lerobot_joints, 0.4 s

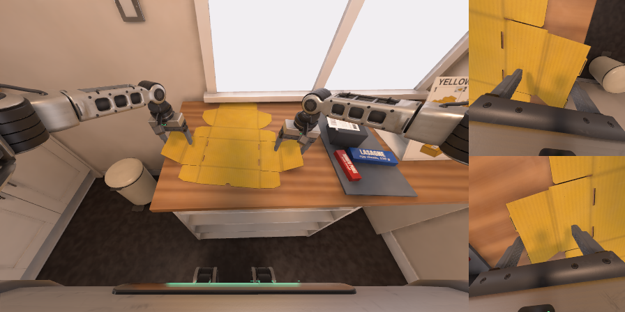R joints 77 40 -95 79 86 -71 45, 507 -212 850, 1 9 -100, 9 99 9, 90. L joints 80 33 -101 63 95 -70 23, 550 226 850, -1 -10 -100, 9 99 -10, 90. Torso joints 442. Base. Head 0 52. Camera 115 0 1308, 62 0 -79, 0 -100 0
{"right_j1.pos": 76.5, "right_j2.pos": 39.9, "right_j3.pos": -95.5, "right_j4.pos": 79.4, "right_j5.pos": 86.0, "right_j6.pos": -70.6, "right_j7.pos": 45.4, "right_grip.pos": 82, "left_j1.pos": 80.0, "left_j2.pos": 33.0, "left_j3.pos": -100.5, "left_j4.pos": 62.7, "left_j5.pos": 95.0, "left_j6.pos": -69.5, "left_j7.pos": 23.3, "left_grip.pos": 82, "t1.pos": 442.0, "forward.pos": 0.0, "left.pos": 0.0, "turn_left.pos": 0.0, "pan.pos": 0.0, "tilt.pos": 51.9}

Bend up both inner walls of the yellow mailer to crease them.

{"right_j1.pos": 78.4, "right_j2.pos": 37.1, "right_j3.pos": -94.2, "right_j4.pos": 80.5, "right_j5.pos": 86.4, "right_j6.pos": -73.3, "right_j7.pos": 48.9, "right_grip.pos": 82, "left_j1.pos": 82.0, "left_j2.pos": 31.9, "left_j3.pos": -99.6, "left_j4.pos": 66.2, "left_j5.pos": 94.7, "left_j6.pos": -71.6, "left_j7.pos": 28.0, "left_grip.pos": 82, "t1.pos": 441.6, "forward.pos": 0.0, "left.pos": 0.0, "turn_left.pos": 0.0, "pan.pos": 0.0, "tilt.pos": 51.9}
